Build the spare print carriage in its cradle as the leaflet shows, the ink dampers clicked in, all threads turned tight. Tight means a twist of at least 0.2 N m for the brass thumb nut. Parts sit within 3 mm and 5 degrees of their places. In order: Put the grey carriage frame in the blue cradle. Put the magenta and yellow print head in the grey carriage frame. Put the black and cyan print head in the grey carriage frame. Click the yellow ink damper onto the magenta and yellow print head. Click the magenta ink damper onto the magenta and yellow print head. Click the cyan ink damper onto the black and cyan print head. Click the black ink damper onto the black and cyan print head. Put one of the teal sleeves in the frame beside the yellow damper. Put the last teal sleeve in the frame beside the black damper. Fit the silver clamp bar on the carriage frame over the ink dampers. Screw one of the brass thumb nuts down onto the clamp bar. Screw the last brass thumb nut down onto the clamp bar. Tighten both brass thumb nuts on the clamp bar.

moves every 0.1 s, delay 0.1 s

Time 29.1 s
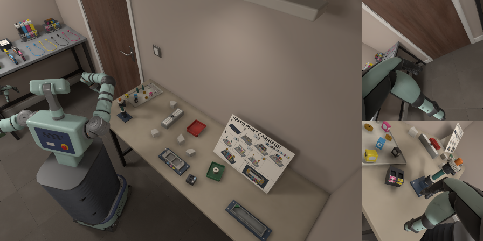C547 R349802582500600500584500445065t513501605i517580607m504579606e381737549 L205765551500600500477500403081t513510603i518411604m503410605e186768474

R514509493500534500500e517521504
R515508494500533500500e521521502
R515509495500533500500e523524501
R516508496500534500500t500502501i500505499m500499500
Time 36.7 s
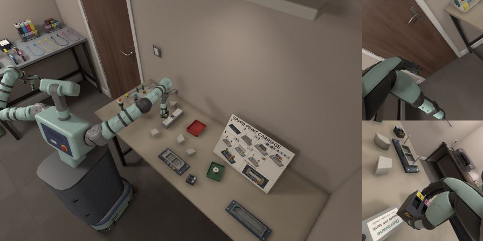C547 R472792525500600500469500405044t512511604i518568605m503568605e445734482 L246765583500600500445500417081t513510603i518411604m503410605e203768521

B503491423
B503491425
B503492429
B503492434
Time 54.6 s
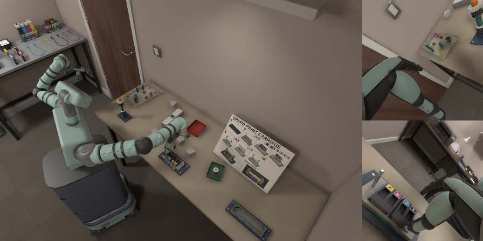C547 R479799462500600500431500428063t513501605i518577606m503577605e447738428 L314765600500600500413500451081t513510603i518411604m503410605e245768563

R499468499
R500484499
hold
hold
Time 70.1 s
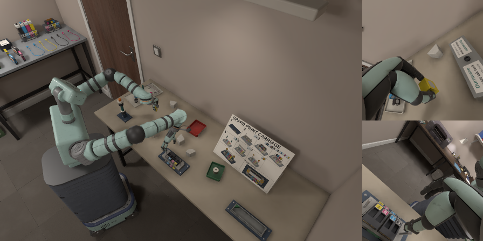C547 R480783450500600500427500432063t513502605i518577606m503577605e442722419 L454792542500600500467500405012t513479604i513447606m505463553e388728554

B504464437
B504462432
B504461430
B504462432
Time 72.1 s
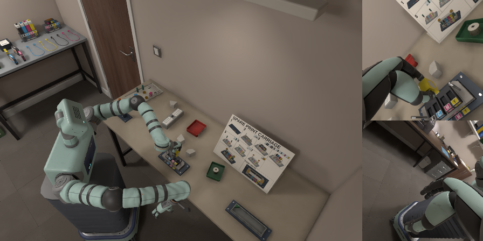C547 R476784356500600501405500468063t513502605i518577606m503577605e429722349 L490793451500600500432500427012t513479604i513447606m505463553e433729494

L500524499
L500527500
L500524500500501500500
L499517501
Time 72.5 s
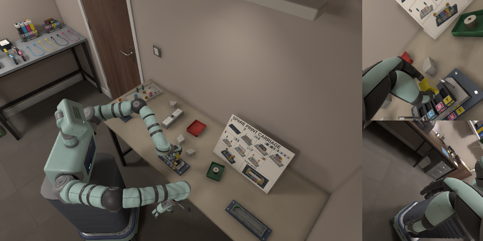C547 R476784356500600501405500468063t513502605i518577606m503577605e429722349 L491804451500600501431500427012t513479604i513447606m505463553e435736493

L498508501
hold
hold
hold
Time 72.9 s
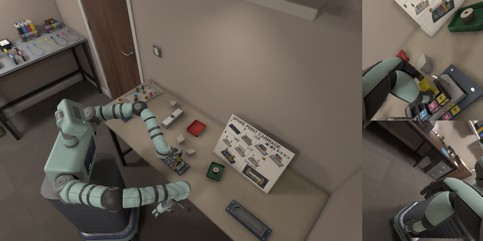C547 R476784356500600501405500468063t513502605i518577606m503577605e429721349 L491808451500600501431500428012t513479604i513447606m505463553e435738492

L499499501
L499501502500500501500
L499502502500499502500
L499503501
L499503501
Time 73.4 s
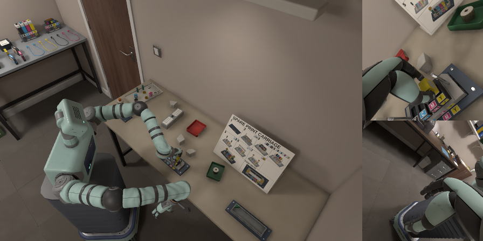C547 R476784356500600501405500468063t513502605i518577606m503577605e429722349 L491809451498600501432499427012t513479604i513447606m505463553e435739492

L499502501
L499502501
L499503501
L499503500
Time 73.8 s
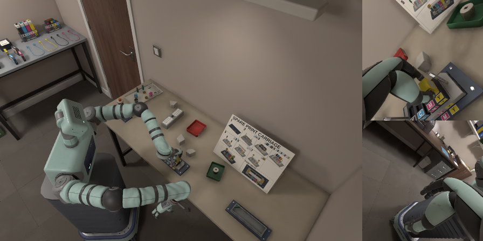C547 R476784356500600501405500468063t513502605i518577606m503577605e429722349 L491811451498600501432499427012t513479604i513447605m505463553e436740492

hold
hold
L499500501t501483495i503515495
L499502501t502471489i505526488
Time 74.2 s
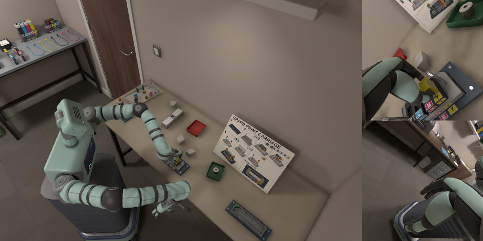C547 R476784356500600501405500468063t513502605i518577606m503577605e429722349 L491812451498600501432499427012t513479604i513447605m505463553e436740492

L498505501t504462481i507535479
L498508501
L499509501t505462481i507536478
L499511502i508537478m500499499
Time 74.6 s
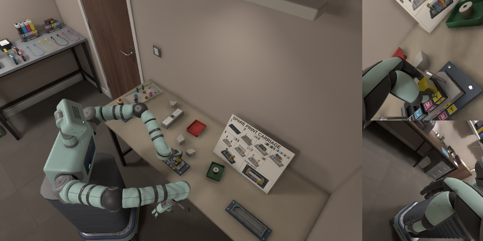C547 R476784356500600501405500468063t513502605i518577606m503577605e430722349 L491812451499600501432500427010t512477604i513447605m505463553e436741491

L499512502t506463482
L499513502
L499513502
hold
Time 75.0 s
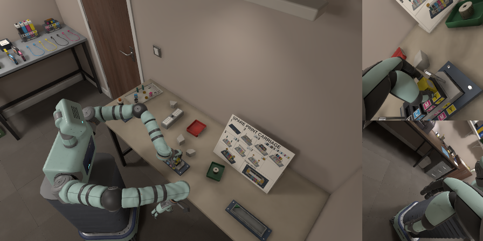C547 R475784356500600501405500468063t513502605i518577606m503577605e430722349 L491813451499600500432500427011t512477604i513447605m505462553e436742491

hold
L499508502t503480493i504521492
L499503502t500499500i500501500
L499502502t500501500i499499500
L499500501t499501500i497498500
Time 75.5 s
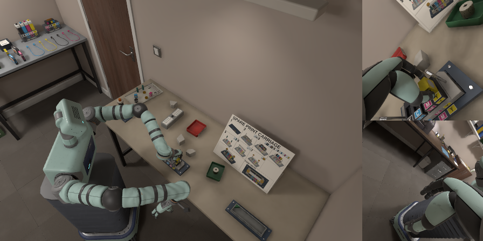C547 R476784356500600501405500468063t513502605i518577606m503577605e430722349 L491813451498600501432499427014t512480604i514446606m505462553e436741491

L498490501t500500499i499498500
L497478501t500501500i499497500
L497469501499500499500t500506500i499492500m500501504
L498466501t501506500m500502506
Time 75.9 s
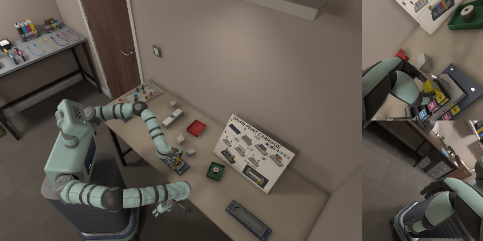C547 R476784356500600501405500468063t513502605i518577606m503577605e429721349 L491805451499600500432499427018t512482604i513442606m505462553e435736493

L499468501t501503500m500502506
L499473500m500500505
L499484500m500500504
hold
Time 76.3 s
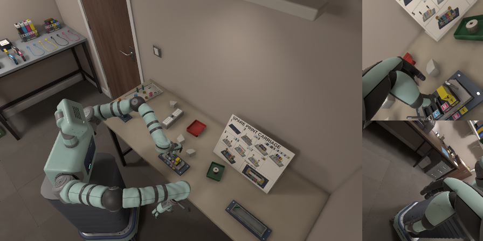C547 R476784356500600501405500468063t513502605i518577606m503577605e429721349 L491794451499600500432499427023t512485604i512436606m505464561e433729493

hold
hold
B500502505
L499499501 B499507518
B498513535
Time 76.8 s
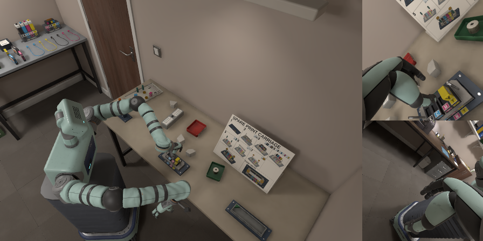C547 R477784358500600501406500466063t513502605i518577606m503577605e431721352 L490794453499600500433499426023t513485604i512436606m505464562e431729497

B498519549
B497522557
B497522558
B497519551
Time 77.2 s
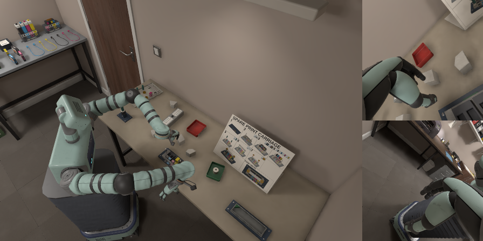C547 R485784389500600500412500452063t513502605i518577606m503577605e441721377 L483795485499600499445499417023t513485604i512436606m505464562e417729519

B498514537
B499507518
hold
hold
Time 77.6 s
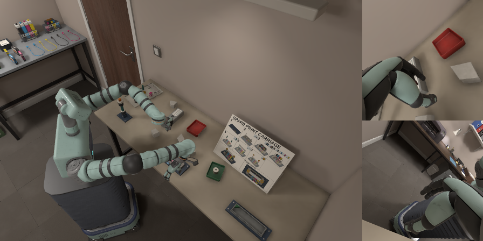C547 R486783407500600500417500444063t513502605i518577606m503577605e444722387 L476794503499600499453499412023t513485604i512436606m505464562e410729528

hold
hold
hold
hold
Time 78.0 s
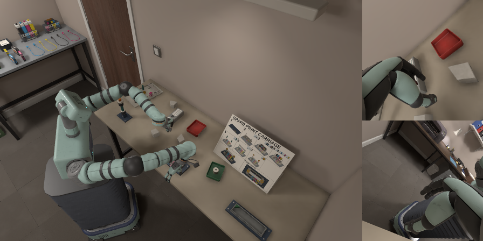C547 R487784406500600501417500445063t513502605i518577606m503577605e444721387 L477795501499600500453499412023t513485604i512436606m505464562e410729528

hold
hold
hold
L494500513
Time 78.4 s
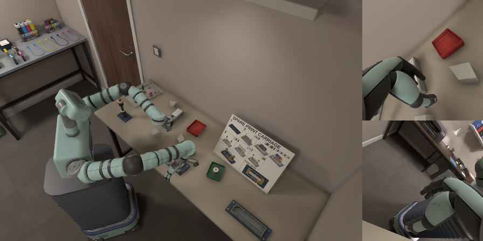C547 R487784406500600501417500445063t513502605i518577606m503577605e444722387 L477795502499600500453499412023t513485604i512436606m505464562e410729528

L488502527500499500500t500501500i500499499
L483504539500498500500
L480505549500498500500
L478506553500498500500
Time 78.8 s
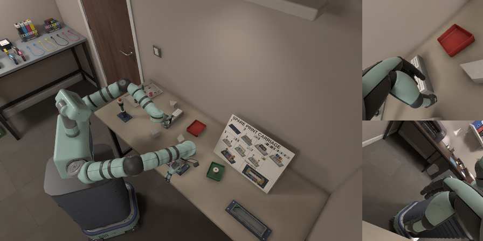C547 R487784406500600501417500445063t513502605i518577606m503577605e444722387 L472796515499600500454499411024t512486604i512436605m505464562e404728541

L477506554500498500500
L477506554500498500500
L477506553500498500500
L478505553501498500500
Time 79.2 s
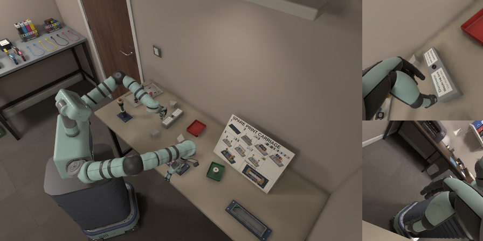C547 R487784406500600501417500445063t513502605i518577606m503577605e444722387 L462800539500600499457499410024t512486604i512435605m505464562e391728557

L478506554501498500500
L478506554500498500500
L478505553500497500500
L478506553
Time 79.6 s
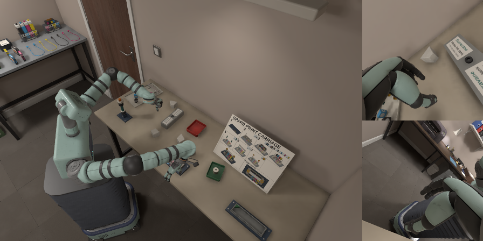C547 R487784406500600501417500445063t513502605i518577606m503577605e444722387 L453803563500600499459499409024t512486604i512435605m505464562e376730569

L478506553501498500500
L478506553501498500500
L478506553500498500500
L478505553500498500500
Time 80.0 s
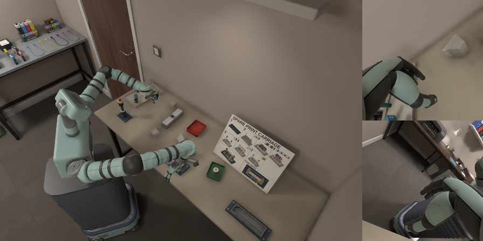C547 R487784406500600500417500445063t513502605i518577606m503577605e444722387 L444806587500600499462499407024t512486604i512435605m505464562e364733575

L478505552501498500500
L479506550501498499500
L481508546501498499500
L485509534501498500500
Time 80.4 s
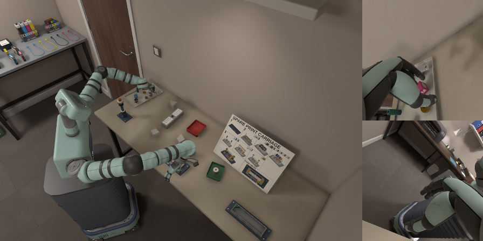C547 R487784406500600500417500445063t513502605i518577606m503577605e444722387 L434810611500600499465499406024t512486604i512435605m505464562e357737578

L490509521
L495506509
hold
hold
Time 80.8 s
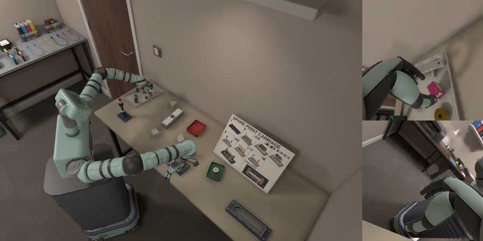C547 R487784407500600500417500445063t513502605i518577606m503577605e444722387 L431814619500600500466500406024t512486604i512435605m505464562e357739578

hold
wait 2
L500498498
L500497497
hold
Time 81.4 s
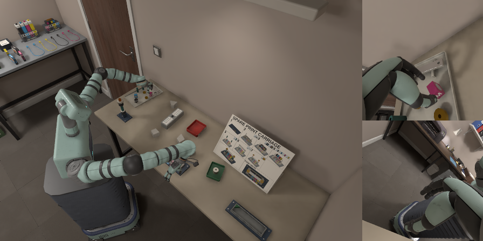C547 R487784407500600500417500445063t513502605i518577606m503577605e444722387 L431814619500600500466500406024t512486604i512435605m505464562e357739578

L499498498
hold
hold
L499505499
L499512499
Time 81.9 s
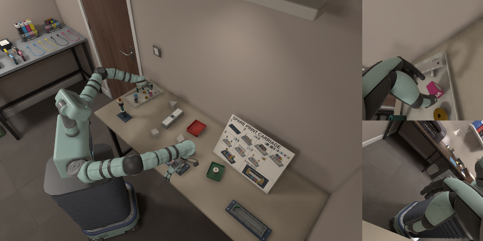C547 R487784406500600500417500445063t513502605i518577606m503577605e444722387 L431815619500600500466500406024t512486604i512435605m505464562e357739578

L499513499
L498511499
L499505499
L499500498
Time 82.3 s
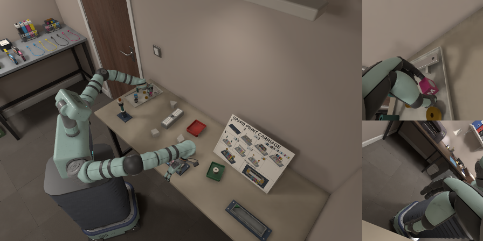C547 R487784407500600500417500445063t513502605i518577606m503577605e444722387 L431820619500600500466500406024t512486604i512435605m505464562e359741578

hold
hold
Lt500497500i500502500
Lt500495500i500504500
hold
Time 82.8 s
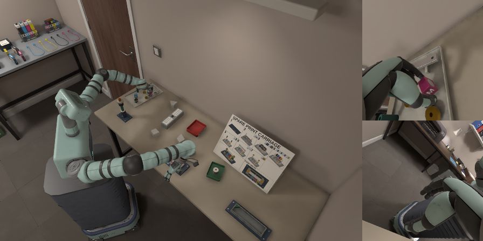C547 R487784406500600500417500445063t513502605i518577606m503577605e444722387 L431820619500600500466500406023t513485604i512436605m505464562e358741578

Lt500496500i500504500
Lt500497500i500504500
Lt500497500i500504500
Lt500497500i500504500
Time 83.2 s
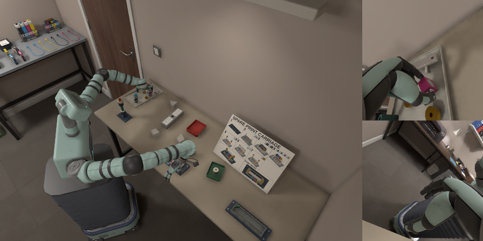C547 R487784406500600500417500445063t513502605i518577606m503577605e444722387 L431820619500600500466500406016t513480604i512441605m505464562e358741578

Lt500497500i500504500
Lt500496500i500504500
Lt500499500i500502500
Lt500494499i501506499m500500499
Lt501490497i502510497m500500497
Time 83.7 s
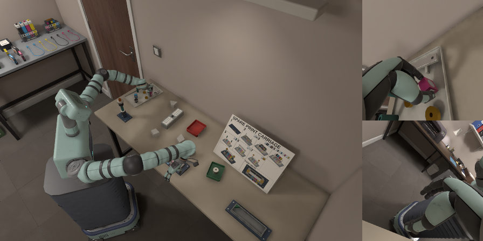C547 R487784406500600500417500445063t513502605i518577606m503577605e444722387 L431820619500600500466500406012t513478604i512444605m505464562e358741578

L499496499t501489497i502511497
L499485499500501499500t501488497i502512497m500500497
L500471497500502499500m500500497
L500458493500503500500
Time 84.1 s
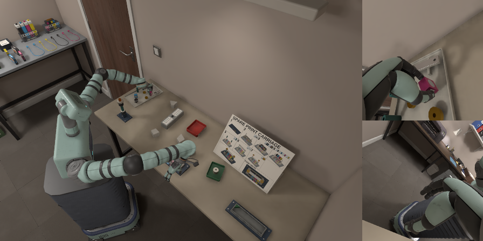C547 R487784407500600500417500445063t513502605i518577606m503577605e444722387 L431814618501600500465500406011t513477604i513445605m505464558e356739578

L501450487500503501500m500500497
L504450477500504500500
L506455467500504500500
L508467457500504500500m500499498
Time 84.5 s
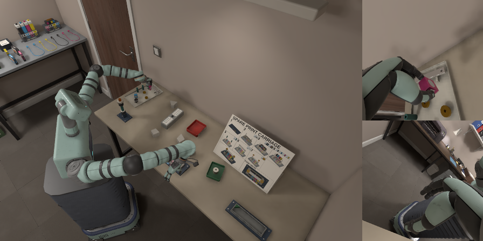C547 R487784406500600500417500445063t513502605i518577606m503577605e444722387 L433794609501600500460500409011t513477604i513445605m505464555e350731577

L510480448500504500500
L511490444500504501500
L511496443499505501500e518493495
L512499442499505500500e521493494
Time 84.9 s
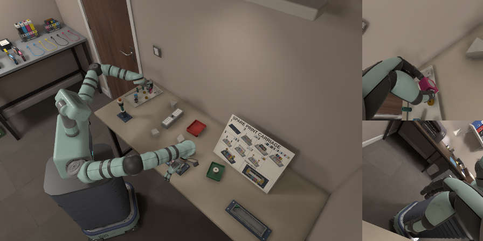C547 R487784406500600500417500445063t513502605i518577606m503577605e444722387 L438789586500600500453500412011t513477604i513445605m505463553e353728576

L511499442499504500500e526493492
L510498442500504500500
L511498443500504500500
L511499443499504501500
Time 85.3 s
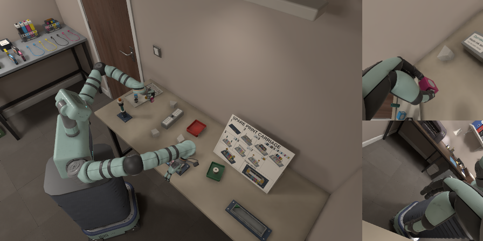C547 R487784406500600500417500445063t513502605i518577606m503577605e444722387 L443789561501600501448501415011t513477604i513445605m505463553e365725572

L511499443499504500500
L510498443500504500500
L510498443500505500500
L511498444499505500500
